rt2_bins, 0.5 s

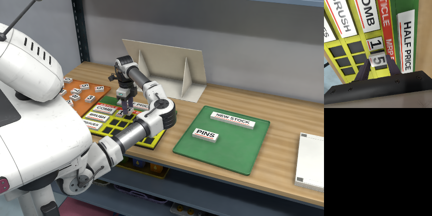R 669 368 943, 0 1 -100, 86 52 1, 45. Base. Camera -7 -773 1801, 51 67 -55, 79 -61 -1

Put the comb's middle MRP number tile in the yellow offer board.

0 128 127 123 128 128 127 174 128 128 128
